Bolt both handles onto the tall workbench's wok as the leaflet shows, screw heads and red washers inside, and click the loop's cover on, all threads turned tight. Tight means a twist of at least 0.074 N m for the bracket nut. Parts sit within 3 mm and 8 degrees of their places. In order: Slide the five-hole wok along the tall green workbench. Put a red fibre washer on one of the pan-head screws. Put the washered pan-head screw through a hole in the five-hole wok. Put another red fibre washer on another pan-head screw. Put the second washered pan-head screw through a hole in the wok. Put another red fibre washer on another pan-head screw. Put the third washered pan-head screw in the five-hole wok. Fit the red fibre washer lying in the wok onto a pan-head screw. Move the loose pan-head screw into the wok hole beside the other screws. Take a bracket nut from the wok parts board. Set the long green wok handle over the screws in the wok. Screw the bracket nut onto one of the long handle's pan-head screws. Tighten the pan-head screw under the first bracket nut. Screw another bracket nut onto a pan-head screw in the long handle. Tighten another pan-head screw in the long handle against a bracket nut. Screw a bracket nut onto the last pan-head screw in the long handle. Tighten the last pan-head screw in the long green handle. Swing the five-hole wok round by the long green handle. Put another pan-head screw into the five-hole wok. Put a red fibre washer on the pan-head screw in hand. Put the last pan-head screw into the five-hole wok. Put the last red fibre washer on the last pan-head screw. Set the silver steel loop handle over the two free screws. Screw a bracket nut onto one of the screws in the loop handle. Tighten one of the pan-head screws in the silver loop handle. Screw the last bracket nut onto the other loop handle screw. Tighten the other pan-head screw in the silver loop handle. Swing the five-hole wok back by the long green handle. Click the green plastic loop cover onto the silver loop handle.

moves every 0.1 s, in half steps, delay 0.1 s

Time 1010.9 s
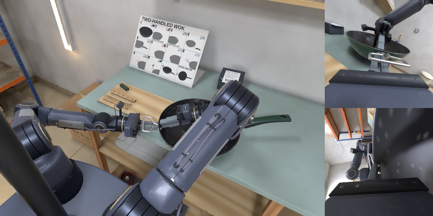C542 R495664409406535504535593508013e539588352 L493668409600501492493481402007e356661419

R502498498613458494500
R500498498613458494500
R500498498613458494500
R500498498611458494500
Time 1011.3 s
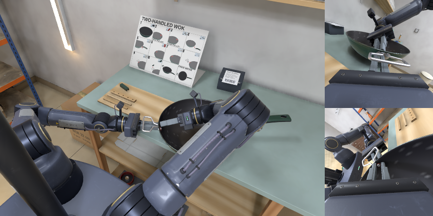C542 R495664409406535503523555580013e545591348 L493668409600501492493481402007e356661419

R500500498615458494500
R500500498613458494500e532536476
R500500498613458496500
R500498498613456496500
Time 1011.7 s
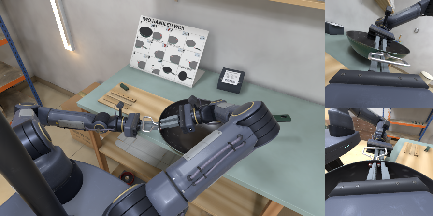C542 R495664409406535504496479598013e550597344 L493668409600501492493481402007e356661419

R500498498613458494500
R500498498613458494500
R499500496613458494497
R500498498613458494500
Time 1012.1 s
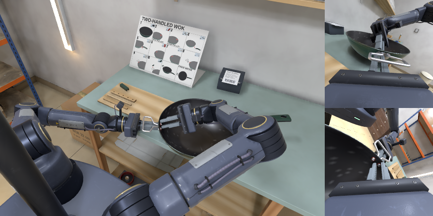C542 R495664409406535503471417548013e556604339 L493668409600501492493481402007e356661419

R500498498605460495500
R500498498569474498500
R498500498528490499500
hold
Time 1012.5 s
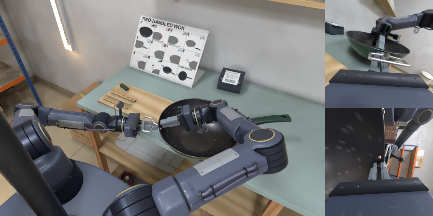C542 R495664409406534504465407486010e559612336 L493668409600501492493481402007e356661419

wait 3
R498498498
R496500499
R491502497 L504498497
R489502498 L508496497
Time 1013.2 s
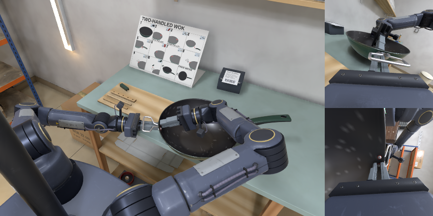C542 R495664409406535504465407486010e559612336 L493668409600501492493481402007e356661419

R487502498 L509496496
R487502498500498500496
hold
L508496497
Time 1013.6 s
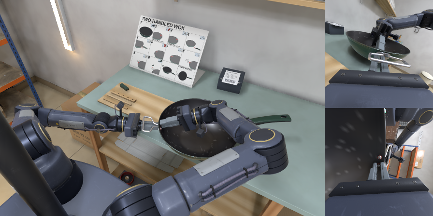C542 R495664409406535504465407486010e559612336 L493667409600502493493481402007e356662418

hold
hold
hold
R487504498492502501500
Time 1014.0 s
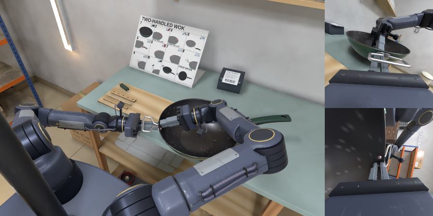C542 R495664409406535504465407485008e559612336 L493667409600502493493481402007e357662419

R487504498456516502500
R487502498415532503500e487474517
R487502496393540505500e481464520
R487502496387542506500e478462524
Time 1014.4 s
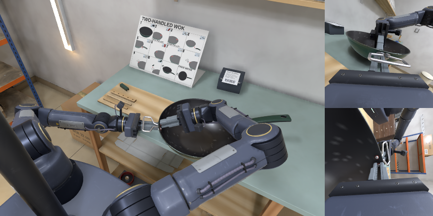C542 R495664409406535504467409527008e558609337 L493667409600502493493481402007e357662419

R487502496385542506500
R487502496387542506500
R487502496383544507500
R487502496385542506500
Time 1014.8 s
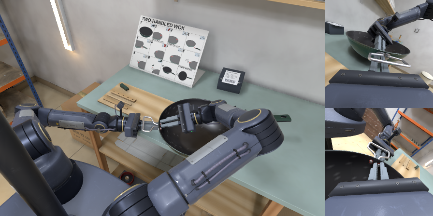C542 R495665409406535504488458590008e553600341 L493667409600502493493481402007e357662419

R487502498387542506500
R487502498385542506500
R487502498385542506500
R487502498383544507500
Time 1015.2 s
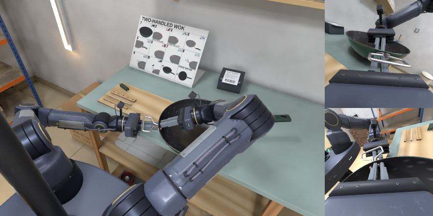C542 R495665409406535504517535592008e547594346 L493667409600502493493481402007e357662419

R487502498383544507500
R487502498385544506500
R487502498385542506500
R487502498393540505500
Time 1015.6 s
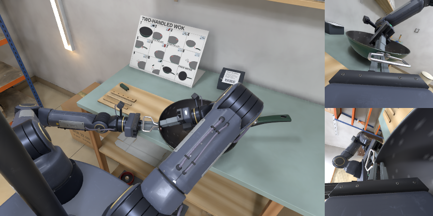C542 R494665409406535504534589530008e541589351 L493667409600502493493481402007e357662419

R487502498431526502500
R487502498472510501500
hold
R487502498498500500500
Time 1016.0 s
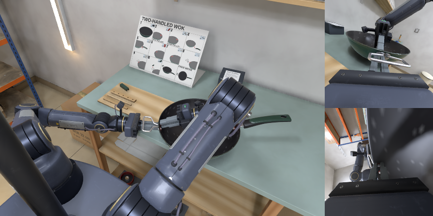C542 R494664409406535504535593487008e537587354 L493667409600502493493481402007e357662419

hold
hold
R487502498500500502505 L504498497
R490502500508496501500e506508499 L499498496
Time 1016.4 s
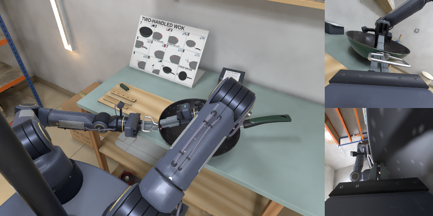C542 R494664409407535504535593487008e537587354 L493667409600502493493481402007e357662419

R496500499544482498500
R504498499584468495500 L499498496
R506498499607460495500
R504498497613458496500
